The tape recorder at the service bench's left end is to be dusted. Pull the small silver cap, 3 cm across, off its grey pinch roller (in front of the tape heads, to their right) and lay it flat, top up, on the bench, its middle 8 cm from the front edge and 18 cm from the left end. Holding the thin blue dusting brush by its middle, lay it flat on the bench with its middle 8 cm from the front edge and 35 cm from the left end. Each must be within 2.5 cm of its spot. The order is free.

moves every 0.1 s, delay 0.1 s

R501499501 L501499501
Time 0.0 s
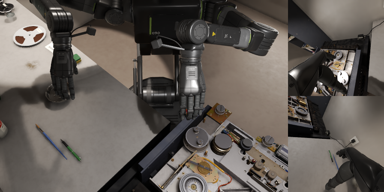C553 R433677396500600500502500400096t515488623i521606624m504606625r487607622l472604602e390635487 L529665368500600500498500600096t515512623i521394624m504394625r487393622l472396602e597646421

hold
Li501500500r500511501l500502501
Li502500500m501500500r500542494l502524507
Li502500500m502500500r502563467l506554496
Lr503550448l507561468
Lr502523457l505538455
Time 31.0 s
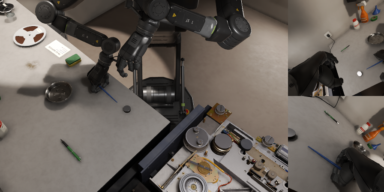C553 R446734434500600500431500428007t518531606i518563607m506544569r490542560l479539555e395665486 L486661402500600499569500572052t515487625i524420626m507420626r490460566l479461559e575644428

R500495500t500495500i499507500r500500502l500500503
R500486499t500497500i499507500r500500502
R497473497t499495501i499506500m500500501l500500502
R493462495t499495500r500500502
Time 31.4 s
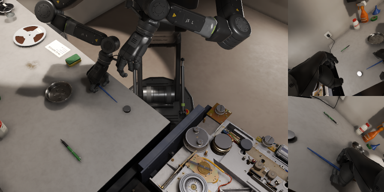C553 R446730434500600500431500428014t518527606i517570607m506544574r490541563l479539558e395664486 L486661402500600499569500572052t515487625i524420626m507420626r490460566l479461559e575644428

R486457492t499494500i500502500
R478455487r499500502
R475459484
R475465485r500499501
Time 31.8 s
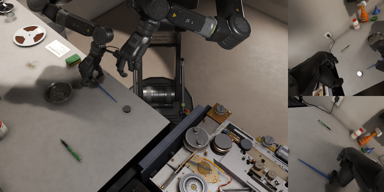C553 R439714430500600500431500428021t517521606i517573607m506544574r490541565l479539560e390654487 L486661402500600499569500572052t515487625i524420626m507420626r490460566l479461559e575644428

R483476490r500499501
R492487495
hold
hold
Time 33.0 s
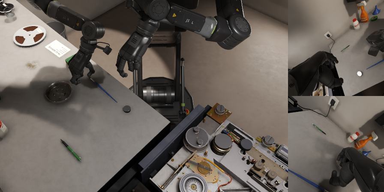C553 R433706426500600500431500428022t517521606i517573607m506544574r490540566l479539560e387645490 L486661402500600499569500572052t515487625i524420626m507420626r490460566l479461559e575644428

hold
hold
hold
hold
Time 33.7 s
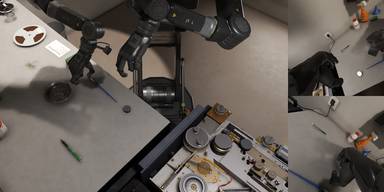C553 R433706426500600500431500428022t517521606i517573607m506544574r490540566l479539560e387645490 L486661402500600499569500572052t515487625i524420626m507420626r490460566l479461559e575644428

done
